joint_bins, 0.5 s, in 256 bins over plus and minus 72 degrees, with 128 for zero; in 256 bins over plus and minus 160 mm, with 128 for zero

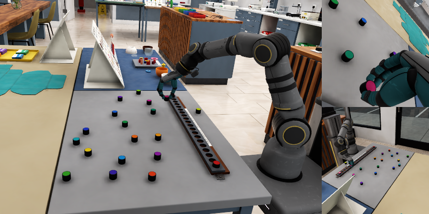R joints 27 19 -39 96 50 51 -71, 371 -367 858, 0 0 -100, 96 -29 0, 15, tips 12 25 104, 20 52 105, 5 52 105. Torso joints 363. Base. Camera 700 678 1280, -26 -88 -40, -97 25 7

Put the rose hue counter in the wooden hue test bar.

147 141 129 114 136 142 115 1 128 130 128 128 128 128 128 127 128 128 128 128 128
